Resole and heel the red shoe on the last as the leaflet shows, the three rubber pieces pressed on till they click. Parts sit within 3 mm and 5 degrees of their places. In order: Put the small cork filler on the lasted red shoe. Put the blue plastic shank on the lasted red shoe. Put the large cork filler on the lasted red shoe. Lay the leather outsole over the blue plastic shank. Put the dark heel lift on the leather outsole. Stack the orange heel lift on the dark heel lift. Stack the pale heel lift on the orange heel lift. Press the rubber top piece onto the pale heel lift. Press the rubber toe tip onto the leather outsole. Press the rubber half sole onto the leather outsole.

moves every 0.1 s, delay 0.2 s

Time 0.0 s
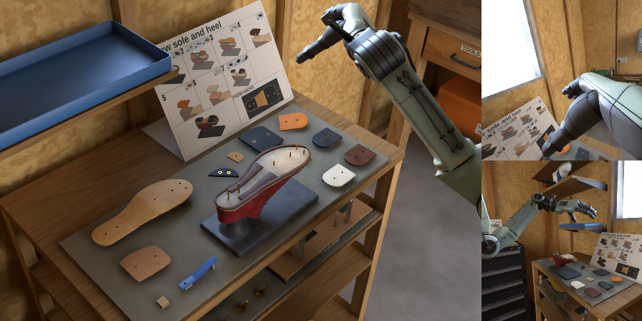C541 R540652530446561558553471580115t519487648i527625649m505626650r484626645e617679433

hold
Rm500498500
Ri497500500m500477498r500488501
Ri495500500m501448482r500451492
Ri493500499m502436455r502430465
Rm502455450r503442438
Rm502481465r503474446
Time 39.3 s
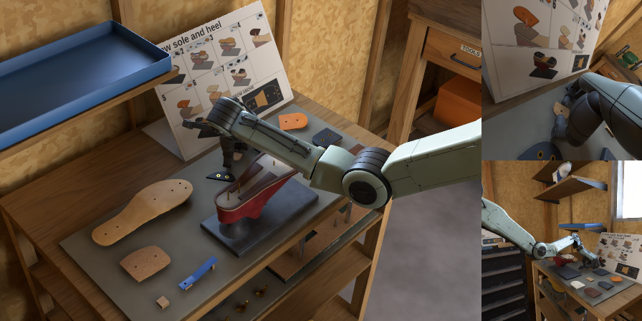C541 R495748541498600502534499594013t523534629i523578630m508554576r486551567e564696465

hold
Rt499502499i500498499
Rt501500500i500499500
Rt500499500i500501500
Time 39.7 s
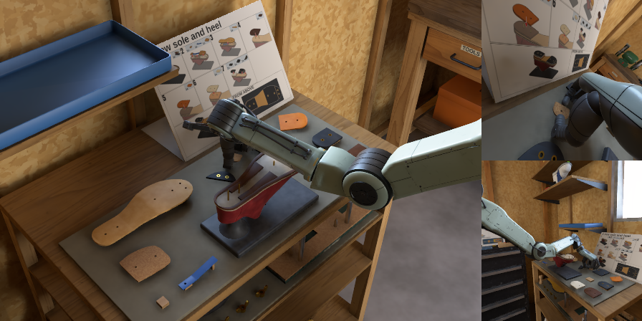C541 R495749541497600502534499594013t523534629i523578630m508554576r486551567e564696465

hold
Rt500498500i500502500
Rt500497500i500504500m500499506r500498505
Rm500498509r500497508
Ri499502500m500498509r500498509
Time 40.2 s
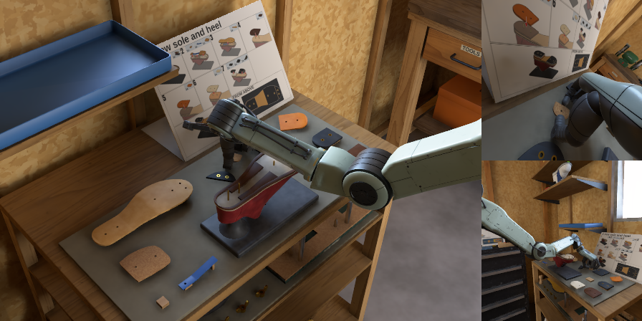C541 R495749541497600502534499594015t523533629i523579630m508554576r486551567e564696465

Rm500500507r500499507
Rm500500505r500500504
Rr500500502
Rm500500502
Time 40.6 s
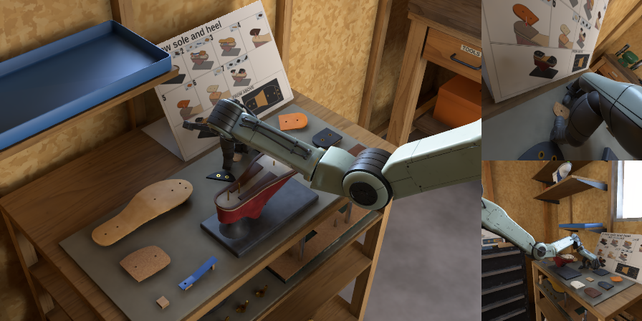C541 R495749541497600502534499594018t523530629i523582630m508552586r487548577e564696465

Rr500500501
R500496500
R500489500
R500487500500498500500t500497500i500503500
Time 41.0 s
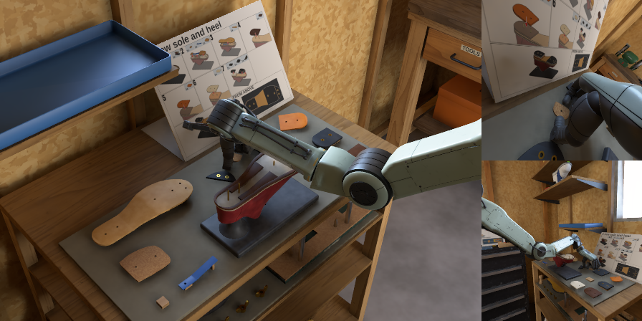C541 R495748541497600502534499594018t523530629i523582630m508552590r487548580e564696465

R500490500500495500500t499494500i499506500
R500494500500492500500
R500497501500488500500
R500499501500485500500
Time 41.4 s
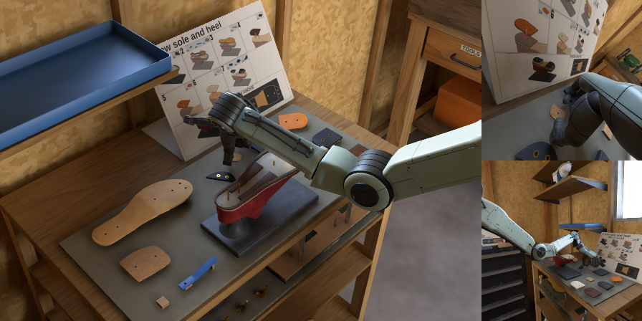C541 R495744541497600502529499596024t522526629i522587631m508552590r487548580e565697465

R500499501500483500500
R500498501500482500500
R500499500500482500500
R500499500500482500500
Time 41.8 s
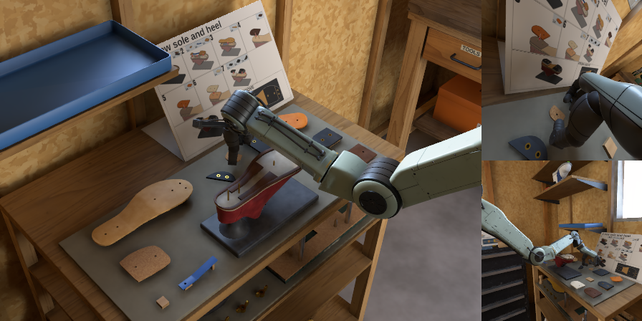C541 R495743541497600502505499600027t522524629i522588631m508552590r487548580e570701464

R500499501500482500500
R500499501500482500500
R500499501500482500500
R500499501500482500500
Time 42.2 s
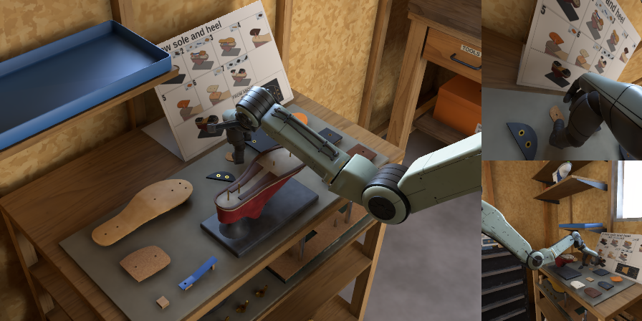C541 R495743542498600501477499597027t522524629i522588631m508552590r487548580e575705464

R501499501499482500500
R500499501499482500500
R500498501500482500500
R500498500500482500500
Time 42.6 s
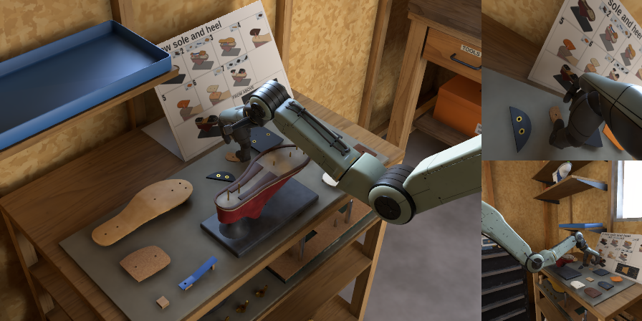C541 R495742542498600500450499587027t522524629i522588631m508552590r487548580e579707465

R500499500500482500500
R500499501500482500500
R500499501500482500500
R500498501500482500500
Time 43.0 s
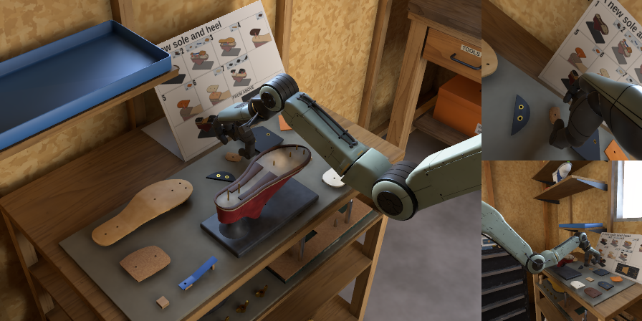C541 R495742542499600500428499569027t522524629i522588631m508552590r487548580e582707468

R500498501499482500500
R500499501499483500500
R500499501500485500500
R501499500500488500500
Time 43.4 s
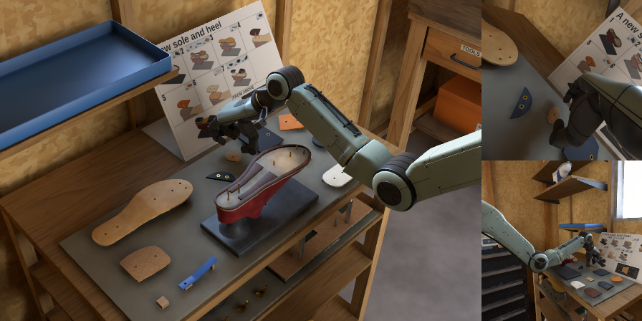C541 R495741543500600500412500547027t522524629i522588631m508552590r487548580e582705473

R500499500500492500500
R500500500500496500500
R500500500
hold
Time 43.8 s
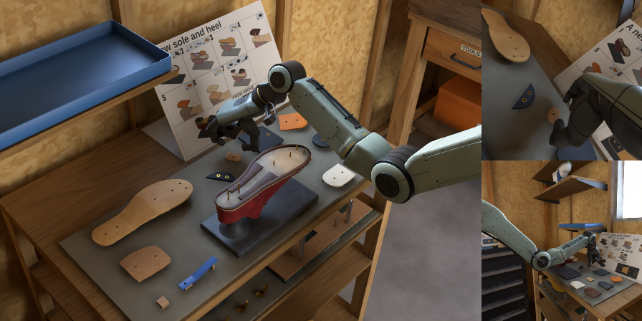C541 R495741543500600500405500532027t522524629i522588631m508552590r487548580e582703476

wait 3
R500506500
R500512500500499500500
R500515500
R500514501
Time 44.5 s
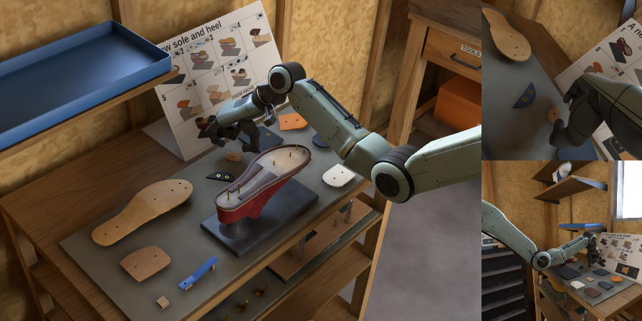C541 R495742543500600500405500531027t522524629i522588631m508552590r487548580e582703476

R500512500
R500510500
hold
hold
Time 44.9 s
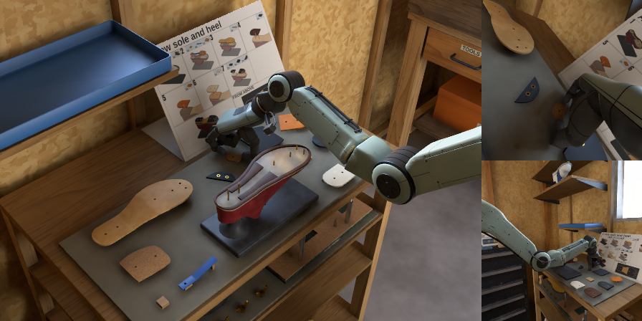C541 R495748543500600500405500531027t522524629i522588631m508552590r487548580e583703476

Rt500502500i500499500
R500502500t501505500i501495500
hold
Rt500504500
Ri500496501
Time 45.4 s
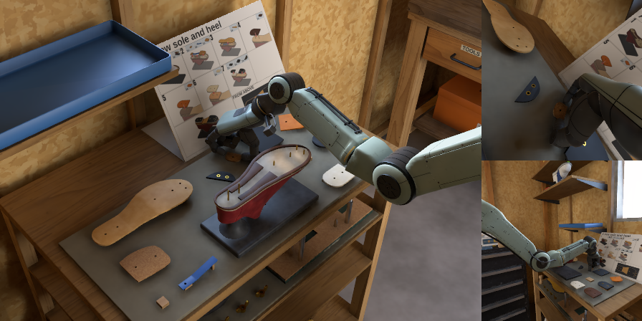C541 R495749543499600500405499531024t522526629i522587630m508552590r487548580e583703476

Rt500498500i500500501
Rt500500499i500498499m500500499r500500499
Rt501503499i501495499m500499496r500500496
hold
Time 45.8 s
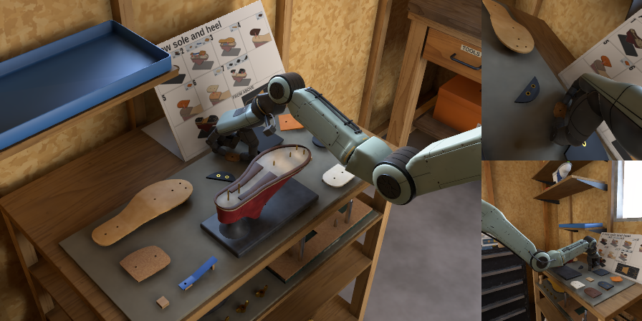C541 R495749543499600500405499531021t522528629i523584630m508552590r487548580e583703476

Rt500504499m500500496r500500496
Rm500500496r500500497
Ri500495499m500500496r500500497
Rm500500496r500501497
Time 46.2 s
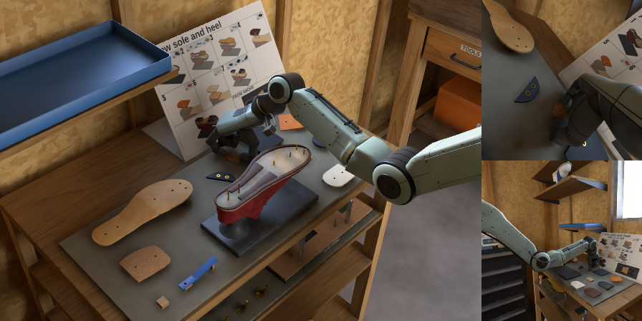C541 R495749543499600500405499531020t522528629i523584630m508552585r487548575e583703476

R501501499
R501496500m500500496r500501497
R500490499
R499484497500501500500m500501497r500501497
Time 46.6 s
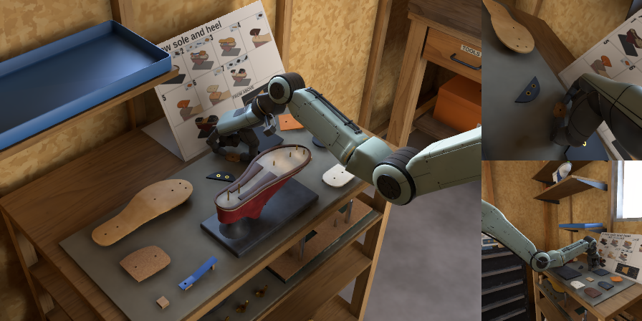C541 R495749543500600500405500531020t522528629i523584630m508552580r486549572e583704476

R498482493
R496481485500503500500
R494478477500505500500i501495498m500501499r500501499
R493474469500507499500
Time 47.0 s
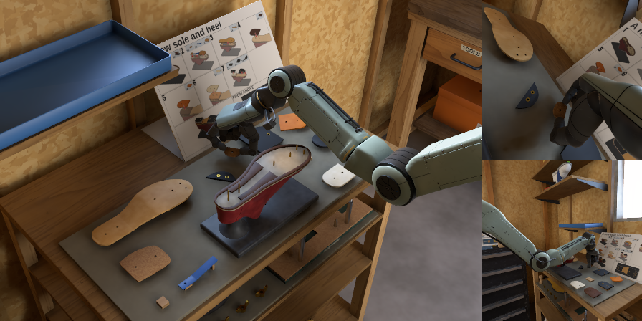C541 R494742541499600500405499532021t522528629i522584631m508553577r486550568e583704475

R492470465500508499500
R491468464499508500500
R491468463499508500500
R491468463499508499500
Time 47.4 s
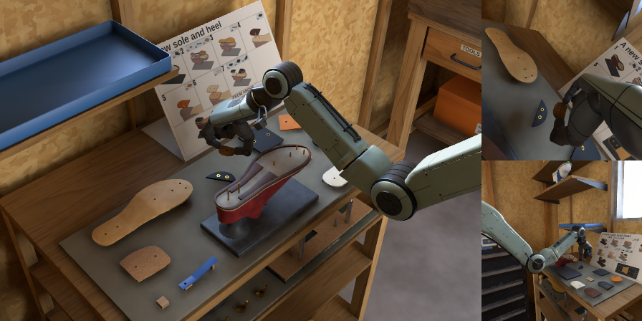C541 R491730527499600500409499542021t522528629i523584631m508554576r486551568e581707468

R491468463500508499500
R492469461500508499500
R493471459499508499500
R497475458499509499500
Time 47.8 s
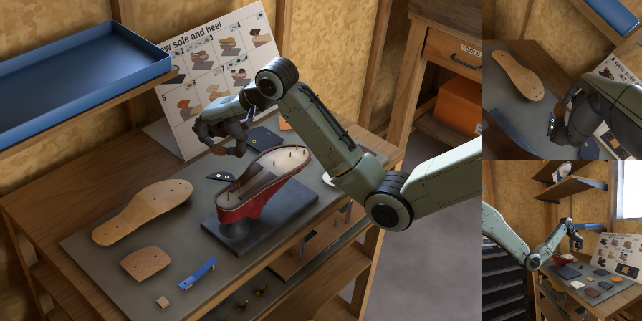C541 R487715510499600501416499554021t522528629i523584631m508554576r486551568e576707461

R501481456500509499500
R508491454500508499500
R514500456499508499500
R515507463499507499500
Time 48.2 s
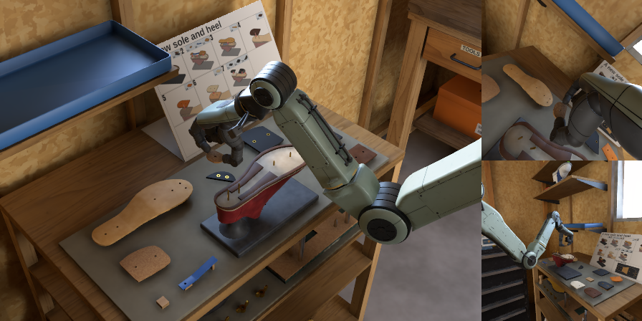C541 R487706491499600500424499565021t522528629i523584631m508554576r486551568e571707452

R513511471500505499500
R509512482500503499500
R505511491499502499500
R501506497
